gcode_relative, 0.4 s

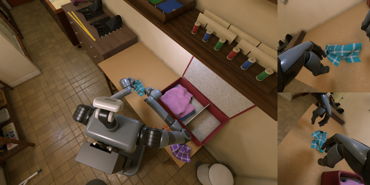R 482 -91 111, 0 0 -100, 77 64 0, 34, tips 17 22 124, 26 72 125, 6 72 125, -13 40 66. L 538 84 100, -1 0 -100, -100 1 1, 34, tips 17 -22 123, 26 -72 124, 6 -72 124, -13 -40 67. Base. Camera -77 -187 1218, 45 15 -88, 32 -95 0

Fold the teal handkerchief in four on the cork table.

T1 G91 G1 X4.9 Y12.4 Z-6.7 A0.0 B0.0 C3.0 S28.7
T1 M100 (thumb) 0.0 5.4 -0.6
T1 M100 (index) -0.2 -3.3 0.2
T1 M100 (middle) 0.0 -2.8 -0.6
T2 G91 G1 X3.6 Y1.0 Z0.8 A-0.2 B-0.1 C-2.2 S33.5
